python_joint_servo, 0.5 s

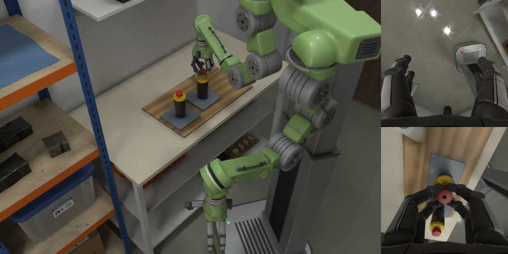R joints 72 -25 55 85 64 -153 -146, 185 -518 190, 0 0 -100, -75 67 0, 7, tips 19 -11 146, 18 12 146, -18 10 146, -18 -10 146. L joints 25 -33 70 80 111 159 164, 378 334 225, 0 0 -100, -20 -98 0, 126, tips 18 74 147, 18 -74 147, -18 -74 147, -18 74 147. Torso joints 839. Base. Camera 595 976 1313, -16 -70 -69, -97 24 -2
right.servo_j([1.258, -0.442, 0.968, 1.478, 1.125, -2.669, -2.546])
right.gripper.move(0.007)
right.move_thumb(0.019, -0.011, 0.146)
right.move_index(0.018, 0.012, 0.146)
right.move_middle(-0.018, 0.010, 0.146)
right.move_ring(-0.018, -0.010, 0.146)
left.servo_j([0.432, -0.576, 1.218, 1.395, 1.930, 2.768, 2.869])
left.gripper.move(0.126)
left.move_thumb(0.018, 0.074, 0.147)
left.move_index(0.018, -0.074, 0.147)
left.move_middle(-0.018, -0.074, 0.147)
left.move_ring(-0.018, 0.074, 0.147)
torso.move(0.839)
base.move(0.000, 0.000, 0.000)

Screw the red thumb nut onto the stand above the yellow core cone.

right.servo_j([1.255, -0.414, 0.902, 1.495, 1.082, -2.617, -2.587])
right.gripper.move(0.000)
right.move_thumb(0.018, -0.004, 0.143)
right.move_index(0.019, 0.001, 0.142)
right.move_middle(-0.017, 0.001, 0.143)
right.move_ring(-0.017, -0.001, 0.143)
left.servo_j([0.428, -0.578, 1.220, 1.396, 1.928, 2.770, 2.871])
